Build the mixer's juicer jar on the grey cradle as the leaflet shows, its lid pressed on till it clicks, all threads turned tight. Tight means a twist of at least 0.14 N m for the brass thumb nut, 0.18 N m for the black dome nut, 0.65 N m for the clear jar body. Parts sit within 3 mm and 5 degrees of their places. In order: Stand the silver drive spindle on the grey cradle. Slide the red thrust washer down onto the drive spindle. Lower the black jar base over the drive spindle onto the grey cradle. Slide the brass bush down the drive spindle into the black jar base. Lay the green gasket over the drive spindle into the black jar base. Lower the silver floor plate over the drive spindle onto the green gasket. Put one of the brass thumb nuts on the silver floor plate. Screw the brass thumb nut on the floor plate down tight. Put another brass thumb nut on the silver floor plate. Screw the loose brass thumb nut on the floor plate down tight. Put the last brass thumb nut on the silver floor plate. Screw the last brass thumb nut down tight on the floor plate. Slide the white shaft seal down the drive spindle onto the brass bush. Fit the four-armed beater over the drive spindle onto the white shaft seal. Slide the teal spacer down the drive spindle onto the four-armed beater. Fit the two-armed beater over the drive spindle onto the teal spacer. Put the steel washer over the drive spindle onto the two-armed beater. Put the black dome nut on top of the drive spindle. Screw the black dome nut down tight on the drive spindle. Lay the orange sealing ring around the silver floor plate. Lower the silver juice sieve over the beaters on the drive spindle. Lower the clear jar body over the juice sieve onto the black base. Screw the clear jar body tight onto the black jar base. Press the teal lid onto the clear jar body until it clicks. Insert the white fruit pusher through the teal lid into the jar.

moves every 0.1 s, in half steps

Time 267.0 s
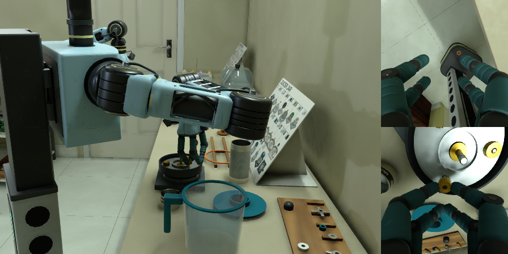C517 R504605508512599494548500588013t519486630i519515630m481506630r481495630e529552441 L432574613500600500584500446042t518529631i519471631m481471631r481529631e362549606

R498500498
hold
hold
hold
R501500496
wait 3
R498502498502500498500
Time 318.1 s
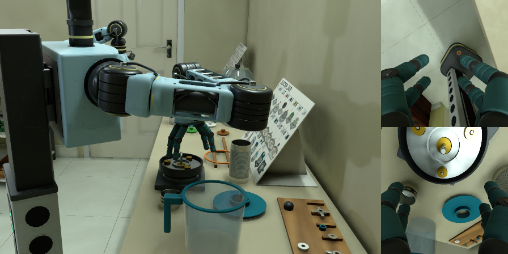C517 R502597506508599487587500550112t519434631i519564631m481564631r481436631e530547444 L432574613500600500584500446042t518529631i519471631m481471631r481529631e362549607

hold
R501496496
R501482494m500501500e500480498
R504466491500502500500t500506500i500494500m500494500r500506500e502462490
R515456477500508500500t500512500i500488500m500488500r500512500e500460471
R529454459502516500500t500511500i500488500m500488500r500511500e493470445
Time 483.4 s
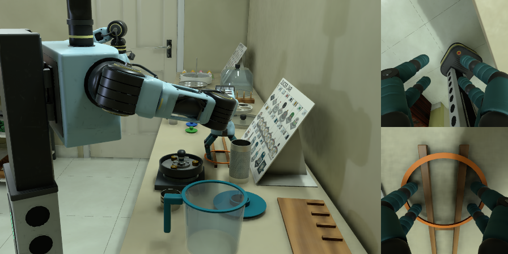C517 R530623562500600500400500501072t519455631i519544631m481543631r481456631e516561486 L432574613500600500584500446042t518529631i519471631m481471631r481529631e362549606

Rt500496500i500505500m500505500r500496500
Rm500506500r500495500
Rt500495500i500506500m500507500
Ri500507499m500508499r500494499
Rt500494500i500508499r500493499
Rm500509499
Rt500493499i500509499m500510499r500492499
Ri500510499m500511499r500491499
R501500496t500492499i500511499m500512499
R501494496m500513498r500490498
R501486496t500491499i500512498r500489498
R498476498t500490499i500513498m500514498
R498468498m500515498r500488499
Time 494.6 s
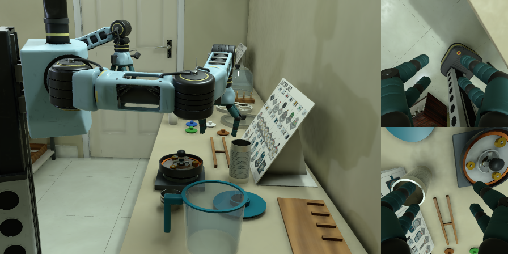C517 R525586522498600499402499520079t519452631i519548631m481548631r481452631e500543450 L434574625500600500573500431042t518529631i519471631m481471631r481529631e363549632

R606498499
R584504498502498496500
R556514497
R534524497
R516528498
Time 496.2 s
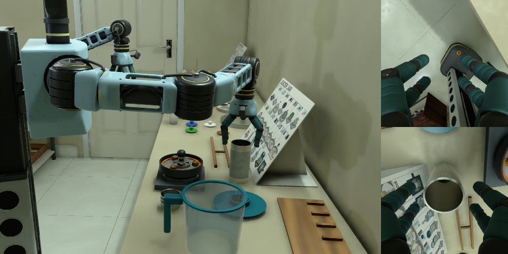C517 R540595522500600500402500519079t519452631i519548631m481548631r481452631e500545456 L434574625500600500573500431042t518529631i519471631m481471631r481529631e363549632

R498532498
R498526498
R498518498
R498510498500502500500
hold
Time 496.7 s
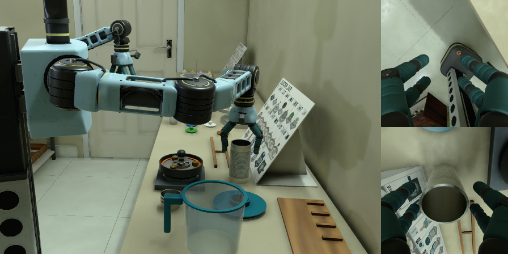C517 R540600522500600500402500519079t519452631i519548631m481548631r481452631e500548456 L434574625500600500573500431042t518529631i519471631m481471631r481529631e363549632

hold
R498500498500500500500t500505500i500495500m500495500r500505500
hold
Rt500505500i500495500m500495500
Rt500505500i500495500m500495500r500505500
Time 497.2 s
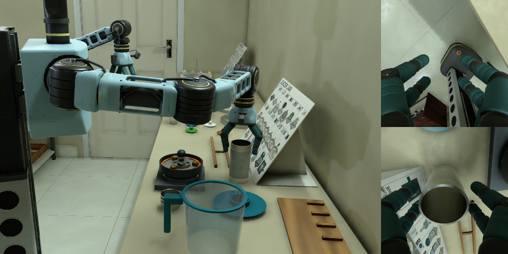C517 R540600522500600500402500519070t519457631i519543631m481544631r481456631e500548456 L434574625500600500573500431042t518529631i519471631m481471631r481529631e363549632

Rt500505500i500495500m500495500r500505500
Rt500505500i500495500m500495500r500505500
Rt500505500i500495500m500495500r500505500
Rt500505500i500495500m500495500r500505500
Rt500505500i500495500m500495500r500505500
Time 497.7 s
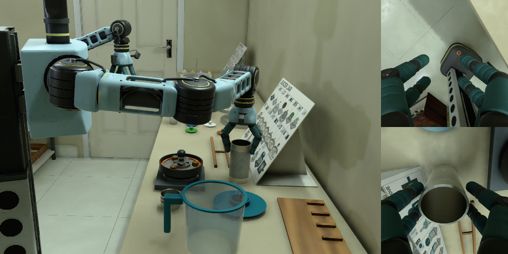C517 R540600522500600500402500519058t519464631i519538631m481538631r481462631e500548456 L434574625500600500573500431042t518529631i519471631m481471631r481529631e363549632

Rt500505500i500495500m500495500r500505500
Rt500502500i500495500m500495500r500505500
Rt500499500i500499500m500500499r500505500
Rt500503499i500496499m500496499r500504499
Rt500509498i500488498m500488498r500512498
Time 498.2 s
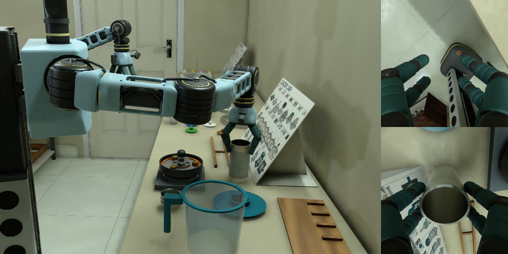C517 R540600522500600500402500519051t519467631i519534631m481535631r481467631e500548456 L434574625500600500573500431042t518529631i519471631m481471631r481529631e363549632

Rt500514497i500480496m500480496r500519496
Rt500514497i500479495m500478495r500520495
R498496496
R500490496
R500482496m500479496
R498474498
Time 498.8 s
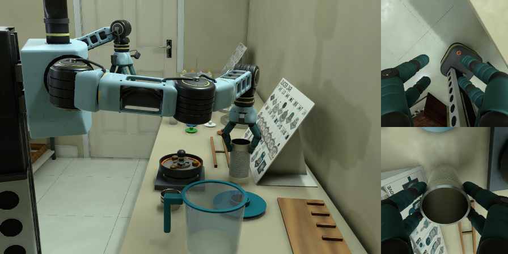C517 R540600522500600500402500519047t519469630i519532631m481533631r481468631e500547456 L434574625500600500573500431042t518529631i519471631m481471631r481529631e363549632

R498470498
R498470498
R498474498
R498482498
hold
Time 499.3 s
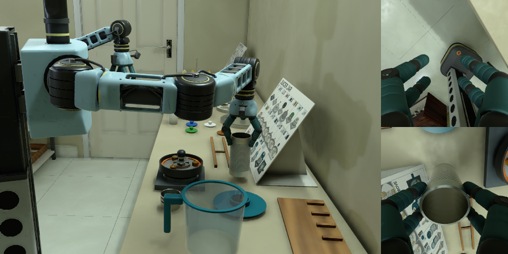C517 R540594522500600500402500519047t519469630i519532631m481533631r481468631e500545456 L434574625500600500573500431042t518529631i519471631m481471631r481529631e363549632

hold
hold
hold
R498482498
R498462498
R492436498
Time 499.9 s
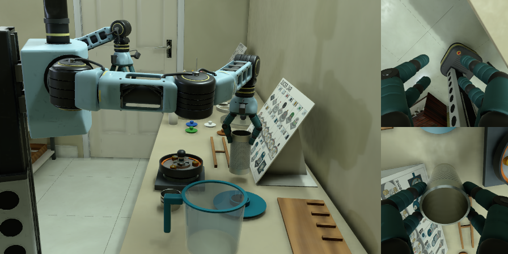C517 R540591522500600500402500519047t519469630i519532631m481533631r481468631e500544456 L434574625500600500573500431042t518529631i519471631m481471631r481529631e363549632

R484418496
R464410495
R442412493
R414426492e495462466
R392446489e493462458
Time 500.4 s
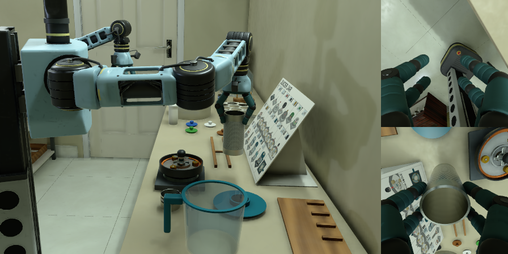C517 R532575521501600500402501520047t519469630i519532631m481533631r481468631e500537453 L434574625500600500573500431042t518529631i519471631m481471631r481529631e363549631

R374466487500500502500
R366480487
R368488487
R374492489
R390496489502500504500
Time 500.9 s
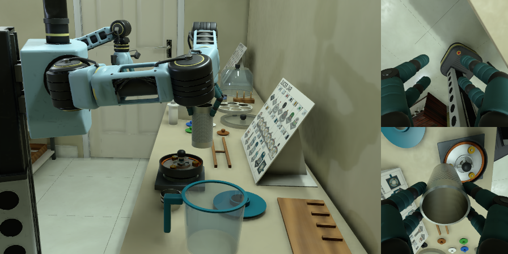C517 R507570519501600501402501520047t519469630i519532631m481533631r481468631e499534445 L434574625500600500573500431042t518529631i519471631m481471631r481529631e363549632

R408502490
R434512492
R458520495
R478524495
R490520498
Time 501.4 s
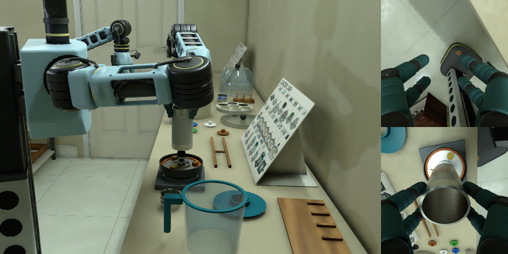C517 R494573518500600501402500520047t519469630i519532631m481533631r481468631e498535443 L434574625500600500573500431042t518529631i519471631m481471631r481529631e363549632

R496514498
R498506498
hold
hold
R500514498
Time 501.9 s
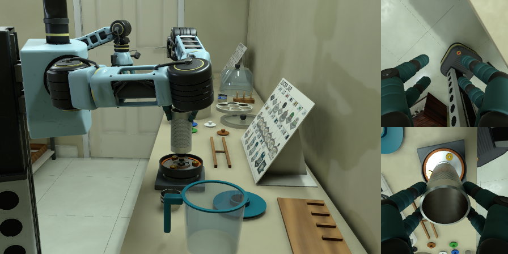C517 R494574519499600501402499520047t519469630i519532631m481533631r481468631e498536443 L434574625500600500573500431042t518529631i519471631m481471631r481529631e363549632

R500528498
R500536496
R500536496
R500528496
R498522498
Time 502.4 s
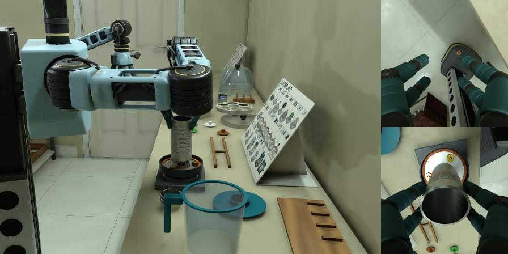C517 R494581518499600501402499520047t519469630i519532631m481533631r481468631e498539442 L434574625500600500573500431042t518529631i519471631m481471631r481529631e363549632

hold
R498506498
hold
hold
hold
R498504498t499512498i501480495m501479495r501519495
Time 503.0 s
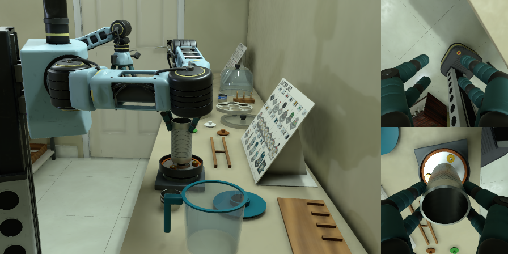C517 R494582518499600501402499520047t519469630i519532631m481533631r481468631e498539442 L434574625500600500573500431042t518529631i519471631m481471631r481529631e363549632

R498510498
R498516498
R500520498
R500520496i501480495m501479495r501519495
R500518496i501480495m501479495r501519495
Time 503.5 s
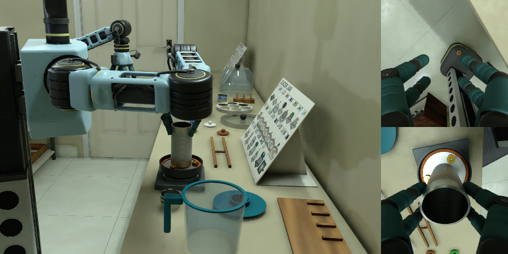C517 R494586518499600501402499520047t519469630i519532631m481533631r481468631e498541442 L434574625500600500573500431042t518529631i519471631m481471631r481529631e363549632

R498512496i501480495m501479495r501519495
Ri501480495m501479495r501519495
Ri501480495m501479495r501519495
Ri501483496m501481495r501518495
Ri501483496m501481495r501519495
Ri501483496m501481495r501519495
Rt500506499i501491498m501490498r501510498
Rt500501500i500499500m500499500r500501500
Rt500498500i500501500m500501500r500498500
Rt499496500i500503500m500503500r500497500
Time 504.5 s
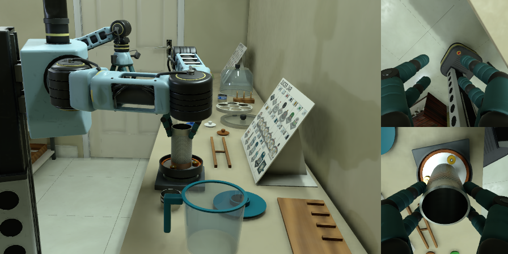C517 R494587518499600501402499520049t519468630i519533631m481534631r481467631e498542442 L434574625500600500573500431042t518529631i519471631m481471631r481529631e363549632

Rt499490500i500509500m500509500r500491500
Rt499488500i500511500m500511500r500489500
Rt500492500i500508500m500507500r500491500
Rt500497500r500496500
Ri500501500
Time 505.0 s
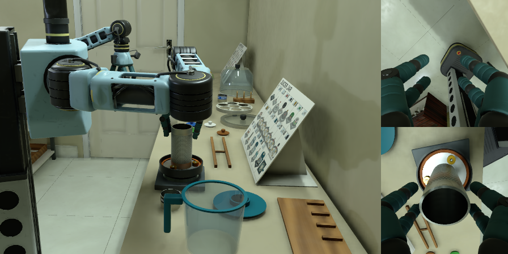C517 R494587518499600501402499520071t519456631i519543631m481543631r481457631e498542442 L434574625500600500573500431042t518529631i519471631m481471631r481529631e363549632

Rr500501500
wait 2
R498480498
R498460498
R498440496
R500432492t500507500i500493500m500493500r500507500
R501444476500504500500t500513500i500487500m500487500r500513500
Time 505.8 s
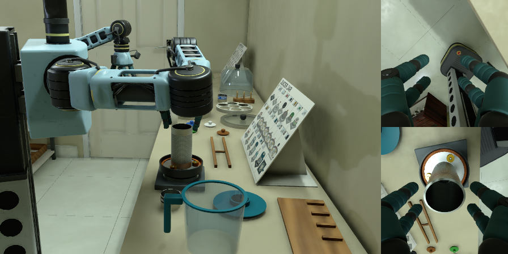C517 R494579518500600501402499520068t519458631i519542631m481543631r481458631e498538442 L434574625500600500573500431042t518529631i519471631m481471631r481529631e363549632

R503464454500508500500t500513500
R506486424500514500500t500512500i500488500m500488500r500512500
R508500398498520500500t500512500i500488500m500488500r500512500
R511508374498524500500t500501500i500497500m500497500r500503500e445504381
R511514360498528500500t500505499i500491498m500491498r500509498
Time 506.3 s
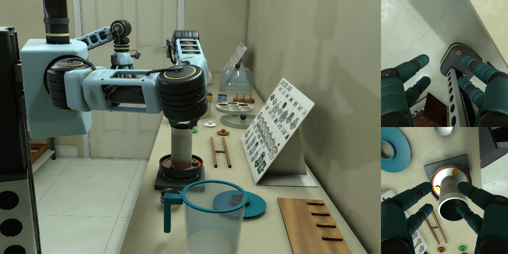C517 R496576503500600501404500529033t519476631i519525631m481526631r481475631e493538428 L434574625500600500573499431042t518529631i519471631m481471631r481529631e363549632

R510514352498528500500t500501500i500499500m500499500r500501500
R510516350498530500500t500507499i500491498m500491498r500509498
R512516348498530502500t500502501i500498501m500498501r500502501
R512516348496530502500t500503499i500495499m500495499r500505499
R512514350496530502500t500499501i500502501m500502501r500498501
